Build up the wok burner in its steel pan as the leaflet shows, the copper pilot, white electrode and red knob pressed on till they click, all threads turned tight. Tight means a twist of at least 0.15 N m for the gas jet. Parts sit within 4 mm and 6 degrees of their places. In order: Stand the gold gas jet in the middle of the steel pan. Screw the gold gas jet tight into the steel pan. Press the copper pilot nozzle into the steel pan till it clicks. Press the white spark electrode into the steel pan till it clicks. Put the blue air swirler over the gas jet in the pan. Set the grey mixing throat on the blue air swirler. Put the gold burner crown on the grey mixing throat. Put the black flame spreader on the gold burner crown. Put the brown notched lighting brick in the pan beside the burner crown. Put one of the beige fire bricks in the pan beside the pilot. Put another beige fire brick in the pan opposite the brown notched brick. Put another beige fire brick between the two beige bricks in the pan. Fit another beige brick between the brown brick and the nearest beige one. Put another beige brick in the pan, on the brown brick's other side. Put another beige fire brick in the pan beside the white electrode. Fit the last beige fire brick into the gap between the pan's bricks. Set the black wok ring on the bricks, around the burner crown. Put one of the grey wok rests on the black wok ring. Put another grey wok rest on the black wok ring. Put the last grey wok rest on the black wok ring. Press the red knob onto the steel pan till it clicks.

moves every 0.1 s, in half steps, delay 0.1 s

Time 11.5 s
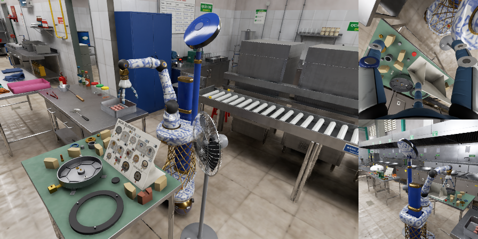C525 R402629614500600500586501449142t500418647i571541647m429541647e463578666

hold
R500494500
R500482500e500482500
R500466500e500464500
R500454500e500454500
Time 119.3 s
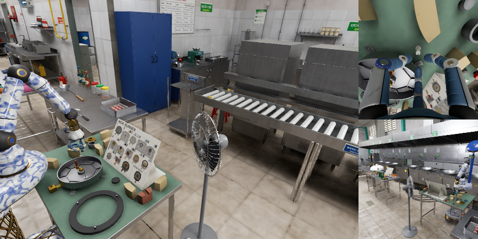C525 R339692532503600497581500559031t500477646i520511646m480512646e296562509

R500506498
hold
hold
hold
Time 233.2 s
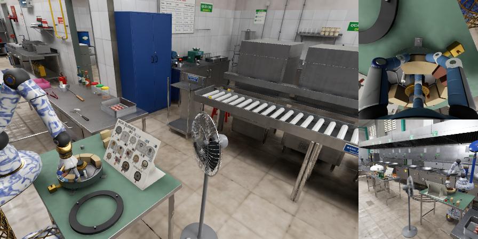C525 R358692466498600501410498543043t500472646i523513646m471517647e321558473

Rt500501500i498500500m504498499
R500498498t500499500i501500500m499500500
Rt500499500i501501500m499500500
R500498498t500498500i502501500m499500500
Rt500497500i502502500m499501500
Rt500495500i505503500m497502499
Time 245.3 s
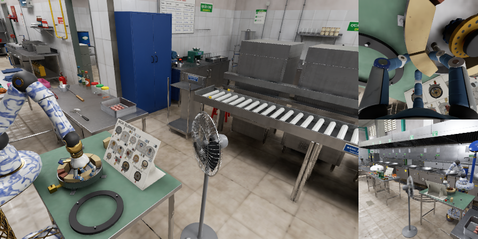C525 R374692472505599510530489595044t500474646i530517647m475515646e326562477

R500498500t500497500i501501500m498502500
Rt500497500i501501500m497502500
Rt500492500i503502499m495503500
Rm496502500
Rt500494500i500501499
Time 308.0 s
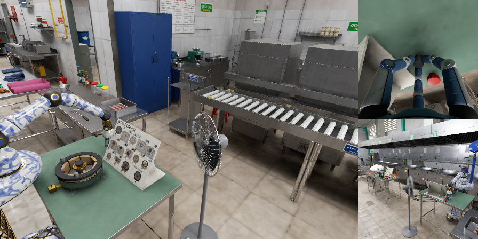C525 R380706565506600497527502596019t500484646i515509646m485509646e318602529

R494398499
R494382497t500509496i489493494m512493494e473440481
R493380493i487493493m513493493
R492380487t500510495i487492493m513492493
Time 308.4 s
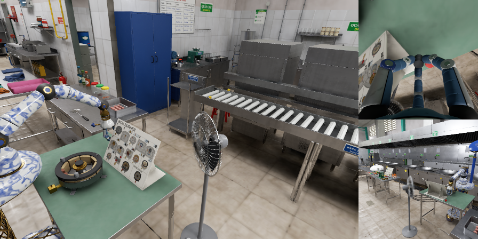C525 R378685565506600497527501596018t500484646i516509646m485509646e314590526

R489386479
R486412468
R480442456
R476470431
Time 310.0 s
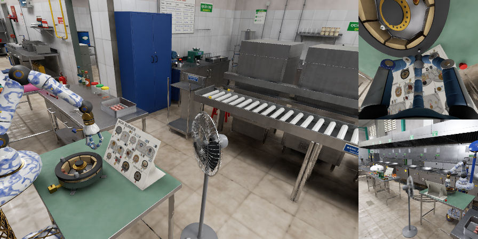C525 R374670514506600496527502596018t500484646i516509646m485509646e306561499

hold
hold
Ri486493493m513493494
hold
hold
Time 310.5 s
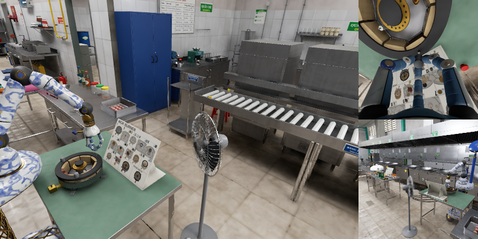C525 R374673514506600496527502596018t500484646i515509646m485509646e307562500

R500516498500500502500
R502532498503500504500
R502536498503500504500
R502530500
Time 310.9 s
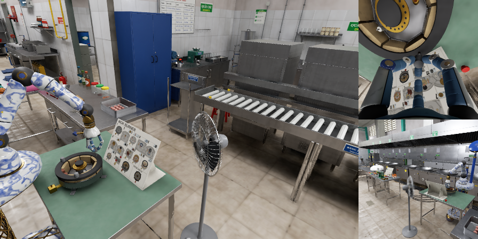C525 R374676513504600497527502596018t500484646i515509646m485509647e309563501

R502520500
R506512501
R508506501500500500500
R504506501
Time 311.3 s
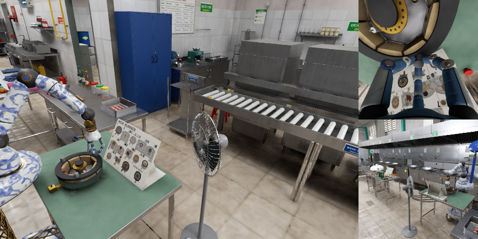C525 R375681513504600498527501596018t500484646i515509646m485509647e312565502

R500508500
R498510498
R498512498
R498512500
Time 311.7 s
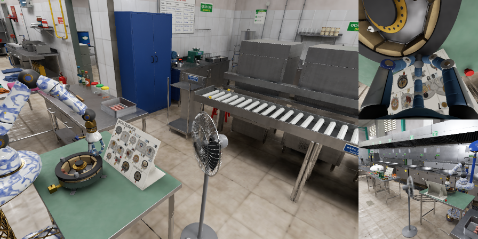C525 R376683513504600497527501596018t500484646i515509646m485509647e313566503

R500508500
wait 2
Rt500505498i493496497m507496497
Rt500500501i499500500m501500500
Rt500499500i501500500m499500500
Rt500499500i501501500m499501500
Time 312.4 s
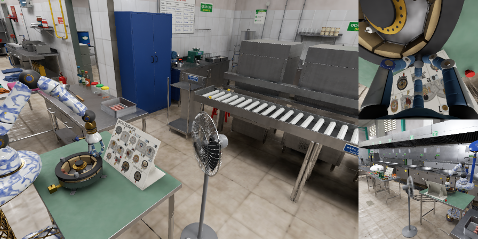C525 R375684513504600498527501596020t500483647i516509647m485509647e314567503

R500500500t500498499i502501499m498501499
Rt500497500i502501500m498501500
Rt500495500i504502500m496502500
Ri502501500
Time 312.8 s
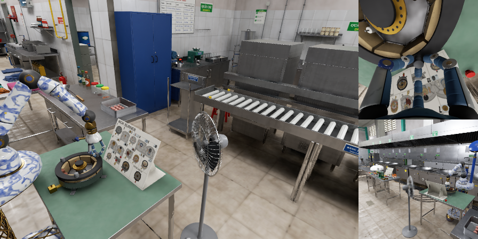C525 R375684513504600497527501596025t500480646i519511646m482510646e314567503

R500496500
R500482502t500499500
R497468506
R489468520
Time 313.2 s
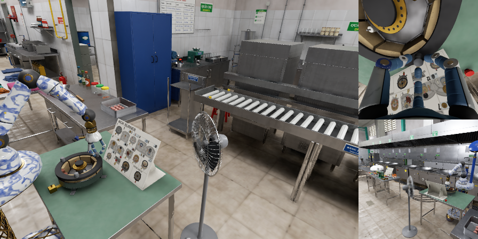C525 R375682514504600498527501596031t500477646i520511646m480512647e313566503

R479476539t500497500i503502500m497501500e471494512
R469488571500498498500t500491500i508505500m493504500e465502527
R463496598t500491500i508505500m492505500e464510535
R465498614502498498500e469520542
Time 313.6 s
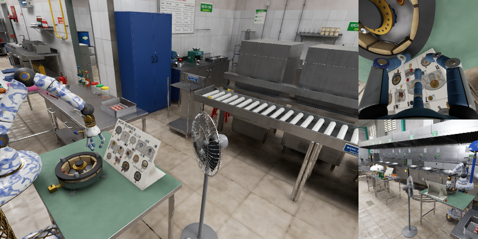C525 R370678525505600497526501596042t500471646i525514646m475514647e307565505

R474500621502498498500m497502500
R494500622501498496500
R514500621503498495500
R538500616503498495500
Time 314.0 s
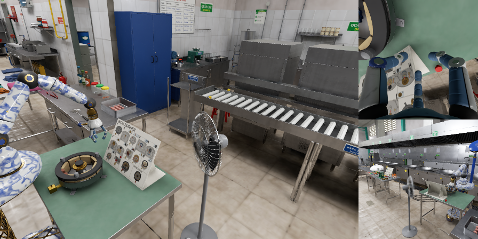C525 R367677550507600498525501597050t500467646i529517646m471517647e302571515

R559500605503498495500
R579500592
R589502577504498497500
R582514555503498495500
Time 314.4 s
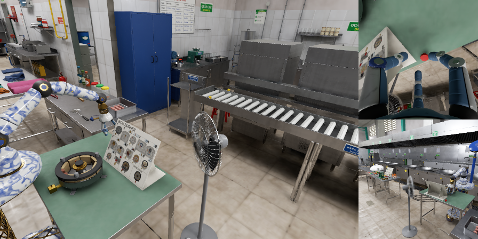C525 R379677571509600498524500597051t500467646i529517646m471517647e310586525

R566530538
R547560522
R532582510
R519572504
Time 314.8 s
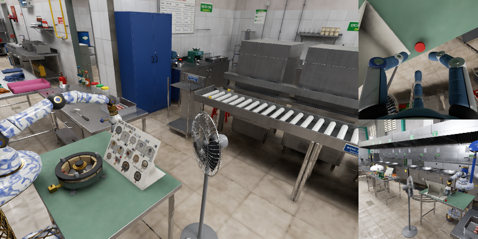C525 R391687579510599499524499597051t500467646i529517646m471517647e324605527

R508548501
R504524497
hold
hold
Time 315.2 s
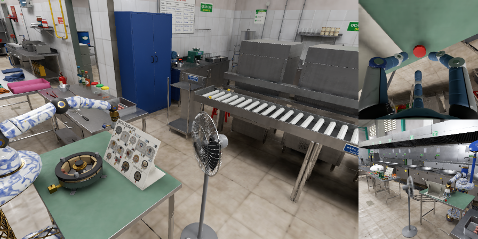C525 R392696579510599500524498597051t500467646i529517646m471517647e326612528

hold
hold
R498510502
R496524503
R498540502
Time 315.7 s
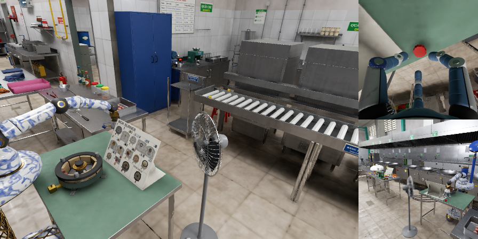C525 R392696579511599500524498597051t500467646i529517646m471517647e326612528

R500550502
R502544502
R502530500t500502500i498499500m503498500
R500514500t500505500i496498500m505497500
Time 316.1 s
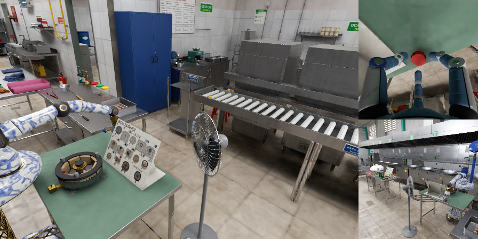C525 R392705580510599500524498597051t500467646i529517646m471517647e327618528

R500506500
Rt500505500i496498500m505497500
Rt500505500i496498500m505497500
Rt500505500i497498500m505497500
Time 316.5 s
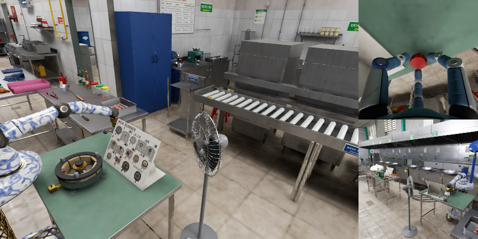C525 R392708580510599500524498597040t500472646i525515646m476514647e328620528

Rt500505500i497498500m505497500
Rt500501500i499499500m502499499
Rt500512495i485491493m516491492
Rt500523488i471483482m529483480
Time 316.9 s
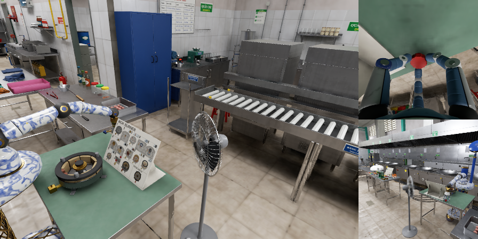C525 R392707580511599500524498597034t500476647i523513647m480512647e328619528

Rt500530482i464479473m536479472
R500498500e492502503
R496488499t500527485i467481477m532480476
R489478495500502500500t500521490i473485484m525483484
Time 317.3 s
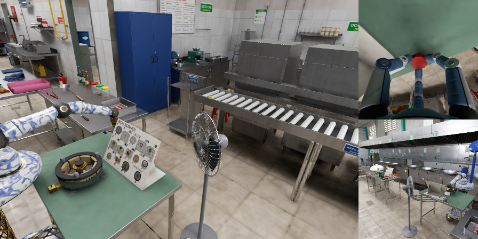C525 R392707580511599500524498597030t500478645i521512646m482512646e327620529

R467474480500506500500t500520490i474485485
R443476467500512500500
R419474454500518500500t500522489i473484483m527483482
R406474446500520502500t500525487i469482480m530481479
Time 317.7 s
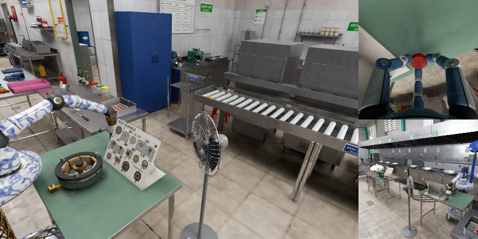C525 R384702575511599500530497595030t500477646i521513646m481511646e320608530

R402474445498520502500t500527484i466480476m533479475
R401472443498522502500t500529483i465479474m534479473
R402472445498522502500e421430484
R401474443498522502500e421438481
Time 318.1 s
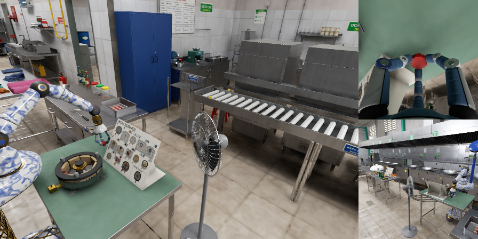C525 R364697563511599500544496590030t500478646i521513645m481511646e304588528

R402474445496522501500e426442472
R402474445496522501500e429444465
R402474445498522502500e430448461
R404474444498522502500
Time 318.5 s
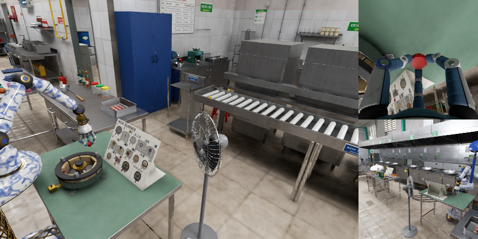C525 R343691552511599498557496582030t500478646i521513645m481511646e288574522

R410476450498520502500
R421480456496516501500
R445486469496512501500
R467492482498508502500
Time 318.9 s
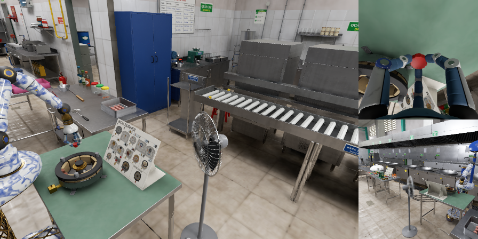C525 R326686542510599496567496574030t500478646i521513645m481511646e276565512

R487498492
Rt500524487i471482480m528481480
R498500500498500500500t500520490i475484485m524483485
hold
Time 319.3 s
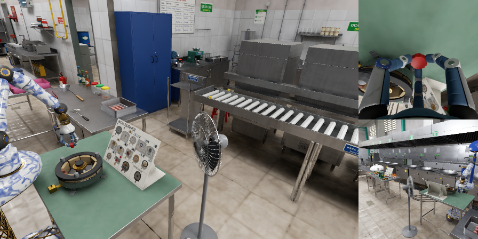C525 R323686540509599495569497573030t500478646i521513645m481511646e273563510

hold
B499500501
B493502501
B480504500
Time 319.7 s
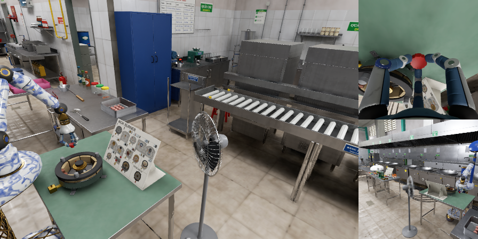C525 R323686540509599495569498573030t500477646i521512646m481511646e273563510

B466507499
B454509499
B447511500
B444512500
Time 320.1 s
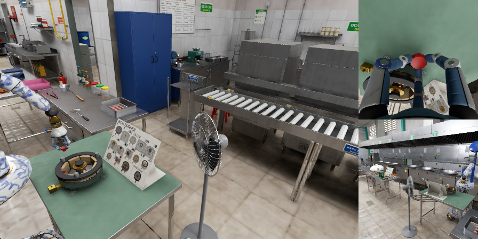C525 R313686527509599495569498572030t500477646i521512646m481511646e265563500

B444512499
B448510499
R502500500 B456508500
B468507500
